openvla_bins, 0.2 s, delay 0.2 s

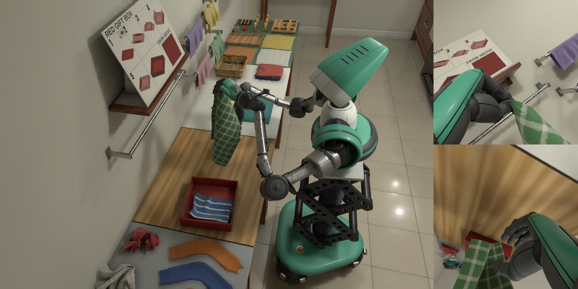R 62 -118 1775, -47 66 -59, 11 71 70, 37, tips 15 21 124, 21 73 125, 4 73 125, -12 73 122, -28 76 109. L 14 -241 1442, -55 5 83, 45 85 25, 0, tips 14 -44 124, 22 -50 126, 6 -50 126, -12 -47 122, -28 -49 109. Base. Camera 1303, -6 -73 -68

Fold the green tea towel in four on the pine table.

129 129 122 101 119 124 99 128 128 128 128 128 128 128 128 128 128 128 128 128 128 128 128 128 128 128 128 128 0 128 128 128 128 128 128 128 128 128 128 128 128 128 128 128 128 128 128
